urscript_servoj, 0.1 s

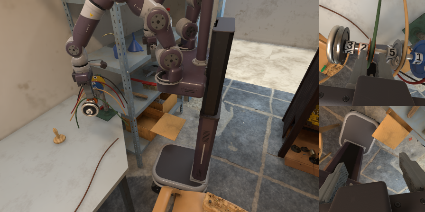R joints -36 -19 36 126 0 37 1, 237 -59 1139, 0 0 -100, 57 -82 0, 94. L joints 27 18 18 106 1 39 -2, 387 354 1114, 0 -1 -100, 43 -90 1, 20. Torso joints 843. Base. Camera -148 929 1599, 26 -74 -62, -95 -31 -3
servoj([-0.6305, -0.3300, 0.6219, 2.2047, 0.0032, 0.6415, 0.0241]) # right
rq_move(0) # right
servoj([0.4726, 0.3058, 0.3127, 1.8427, 0.0133, 0.6785, -0.0388]) # left
rq_move(202) # left
set_torso([0.843])
set_base([0.000, 0.000, 0.0000])

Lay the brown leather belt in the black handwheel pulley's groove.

servoj([0.4848, 0.2824, 0.2894, 1.8371, 0.0129, 0.7316, -0.0416]) # left
set_base([0.000, 0.000, -0.0001])
